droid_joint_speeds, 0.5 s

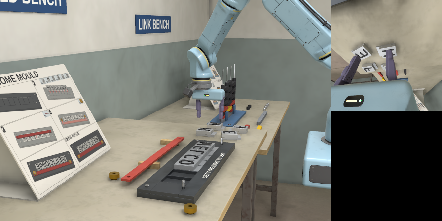R joints -17 39 -31 111 21 45 43, 534 -48 84, 0 1 -100, 100 0 0, 64. Torso joints 524. Camera 148 1358 383, 34 -92 -19, -94 -34 0

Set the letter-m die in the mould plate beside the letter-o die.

[0.54, 0.15, 0.06, -0.29, -0.08, 0.13, -0.41, 0.10, 0.000]
